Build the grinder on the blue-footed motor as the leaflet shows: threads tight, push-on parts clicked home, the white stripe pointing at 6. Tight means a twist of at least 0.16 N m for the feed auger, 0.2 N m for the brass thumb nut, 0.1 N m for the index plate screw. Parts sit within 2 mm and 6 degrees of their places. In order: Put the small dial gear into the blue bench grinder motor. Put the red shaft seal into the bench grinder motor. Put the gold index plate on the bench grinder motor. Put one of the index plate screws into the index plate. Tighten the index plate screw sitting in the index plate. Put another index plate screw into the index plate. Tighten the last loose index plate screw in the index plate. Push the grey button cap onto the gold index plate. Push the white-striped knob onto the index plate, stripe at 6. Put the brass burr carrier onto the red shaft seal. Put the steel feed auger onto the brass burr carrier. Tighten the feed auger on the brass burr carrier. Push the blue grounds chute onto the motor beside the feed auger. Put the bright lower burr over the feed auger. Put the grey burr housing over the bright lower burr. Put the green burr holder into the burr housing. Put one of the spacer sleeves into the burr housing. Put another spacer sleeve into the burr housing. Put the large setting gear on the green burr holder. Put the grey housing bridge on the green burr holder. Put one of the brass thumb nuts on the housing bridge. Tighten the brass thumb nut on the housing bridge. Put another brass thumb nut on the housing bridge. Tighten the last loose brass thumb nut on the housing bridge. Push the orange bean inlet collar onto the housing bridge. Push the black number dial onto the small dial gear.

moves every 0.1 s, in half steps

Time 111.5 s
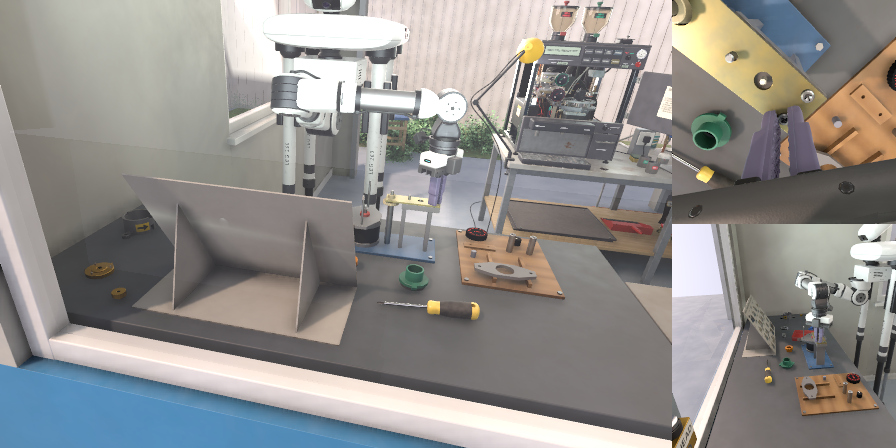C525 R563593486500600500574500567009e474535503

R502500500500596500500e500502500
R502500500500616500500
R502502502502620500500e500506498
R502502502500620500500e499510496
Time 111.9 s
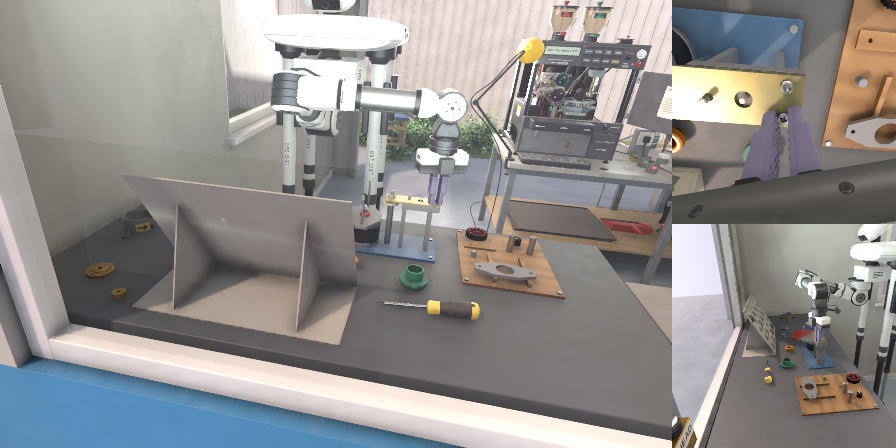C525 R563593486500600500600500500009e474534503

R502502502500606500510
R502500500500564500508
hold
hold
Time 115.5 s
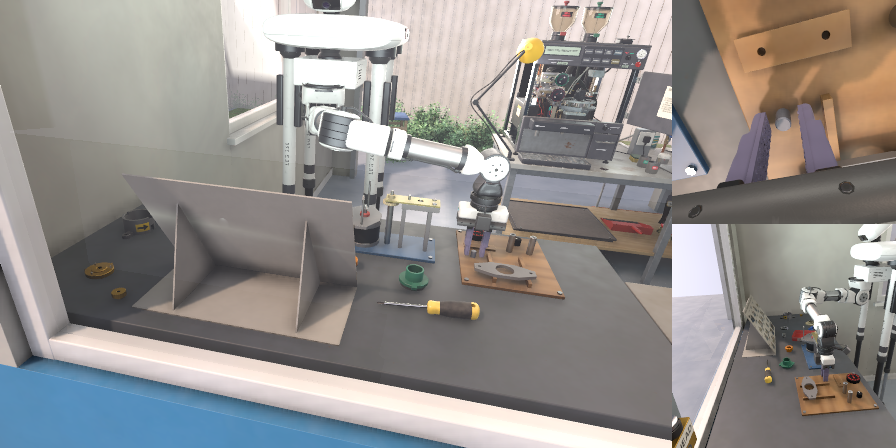C525 R591624481500600500598500478025e503553498

hold
hold
hold
hold
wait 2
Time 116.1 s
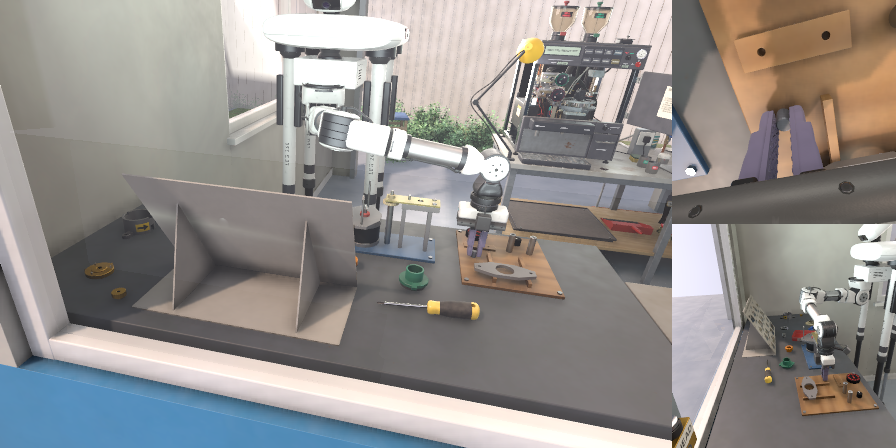C525 R591624481500600500598500478012e503553498

R500480500
R500458500
R498428500
R492408501500496500500
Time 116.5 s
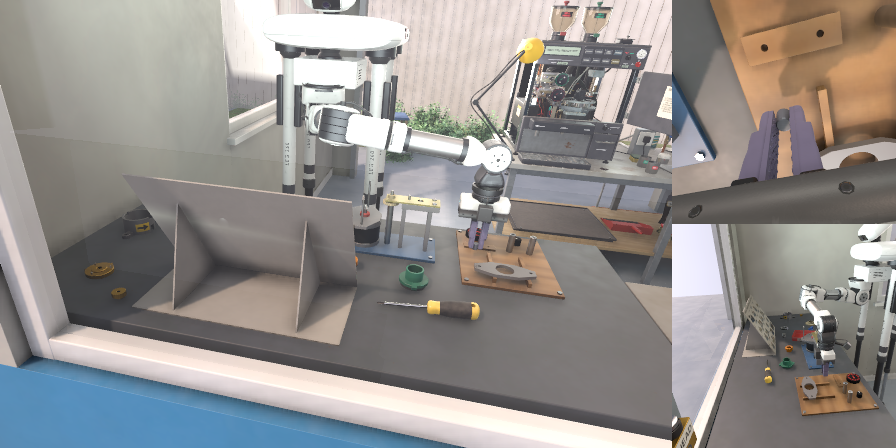C525 R591617481500600500598500478012e502549498

R479392506500486500500
R459390512500474500500
R432402519500456502500e432460507
R411420527502442502500
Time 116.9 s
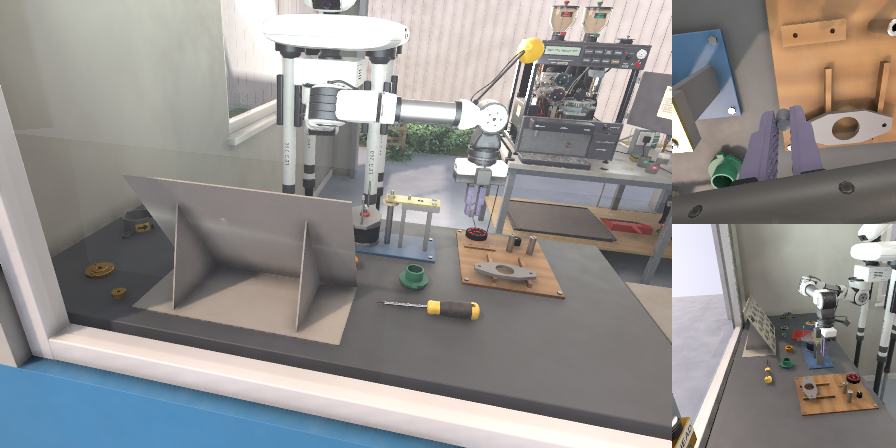C525 R583595483500600499600500496012e494538500

R396440532502434502500
R392456533500432500500
R404470528500438500500
R423486523502450502500
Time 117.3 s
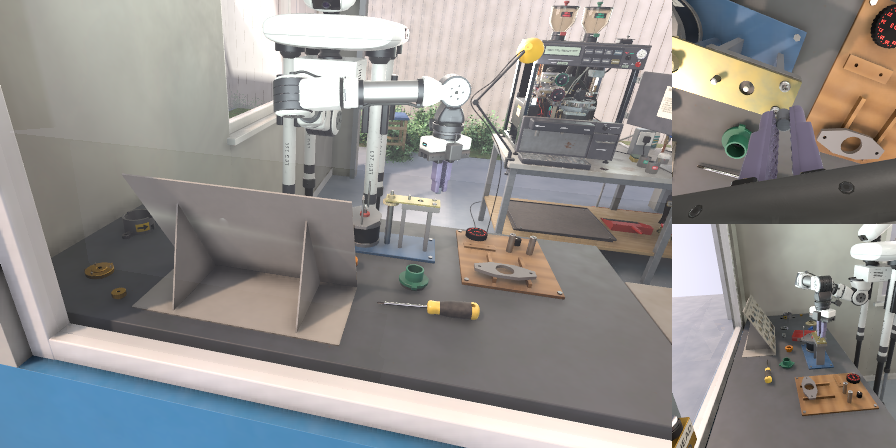C525 R562585489501600499591500541012e473535503

R450508514502466502500
R473524507500480502500
R488524502
R496516503
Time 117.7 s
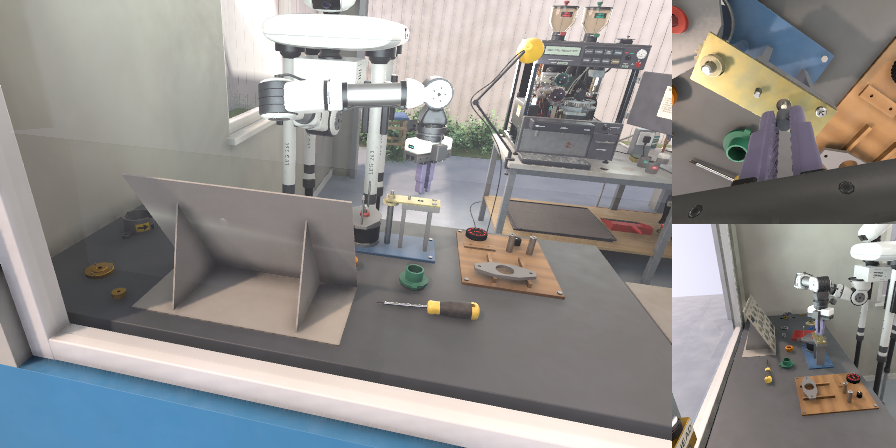C525 R555587491500600500583500555012e466538504

hold
R500502500
hold
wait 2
R500504500
